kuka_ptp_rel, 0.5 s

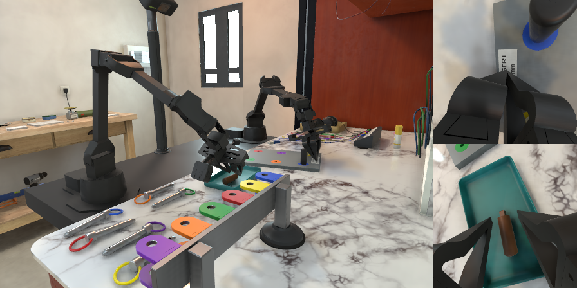R joints 19 10 115 46 53 83, 393 -231 32, -2 60 -80, 100 -2 -4, 38. L joints 42 44 55 -9 61 132, 539 77 24, 36 -13 -93, -93 2 -36, 0. Camera 835 -868 312, -60 76 -24, 79 62 -3

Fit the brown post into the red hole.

R: PTP_REL {A1 -1.16, A2 0.80, A3 2.41, A4 1.87, A5 -1.84, A6 -4.22}
R: GRIP(31.9)
L: PTP_REL {A1 0.02, A2 -0.35, A3 0.78, A4 -0.18, A5 -0.83, A6 0.22}
